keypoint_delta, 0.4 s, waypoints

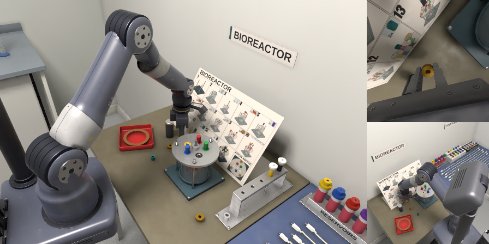R 7 712 859, 0 100 0, 4 0 -100, 25. Base. Camera 772, 1 60 80, 100 -2 0

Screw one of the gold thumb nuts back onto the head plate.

R511441486487500468513500532 B500500500
